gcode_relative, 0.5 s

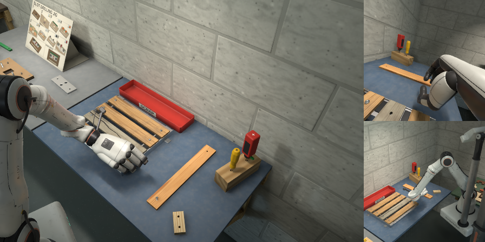R 506 199 946, 50 -23 -84, 26 -88 40, 7, tips 24 46 154, 25 87 157, 9 62 104, -14 57 90, -31 56 81. Base. Camera 251 -463 1875, 39 59 -71, 84 -54 2

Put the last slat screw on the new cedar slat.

G91 G1 X-6.2 Y132.1 Z12.3 A5.1 B-15.6 C8.6 S7.0
M100 (middle) 0.1 0.2 1.1
M100 (ring) 0.1 -0.1 1.7
M100 (little) 0.7 -0.7 2.5
